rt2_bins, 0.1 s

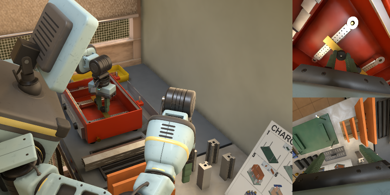R 476 -319 241, 0 0 -100, 0 100 0, 110. L 426 284 74, 0 0 -100, -63 78 0, 28. Base. Camera 107 -1007 943, 32 79 -53, 93 -37 0

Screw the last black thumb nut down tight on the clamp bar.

0 128 128 128 128 128 128 0 128 128 128 128 127 88 253 128 128 128
